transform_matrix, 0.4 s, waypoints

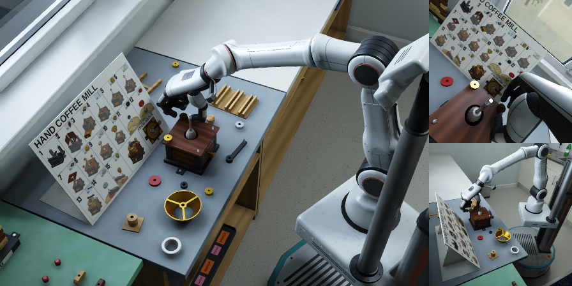R 611 263 91, 0 0 -100, 83 55 0, 21, tips 24 37 155, 24 97 156, 9 62 105, -14 57 94, -30 55 84. Base. Camera -442 980 1389, 52 -42 -74, -63 -78 -1
matrix: -0.552 0.834 0.001 0.611 0.834 0.552 0.004 0.263 0.003 0.003 -1.000 0.091; gripper: 0.021; thumb: 0.024 0.037 0.155; index: 0.024 0.097 0.156; middle: 0.009 0.062 0.105; ring: -0.014 0.057 0.094; little: -0.030 0.055 0.084
base: 0.000 0.000 0.000

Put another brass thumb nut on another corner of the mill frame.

matrix: -0.550 0.835 0.000 0.605 0.835 0.550 0.001 0.265 0.001 0.001 -1.000 0.121; gripper: 0.019; thumb: 0.024 0.039 0.154; index: 0.024 0.094 0.156; middle: 0.008 0.062 0.104; ring: -0.014 0.057 0.093
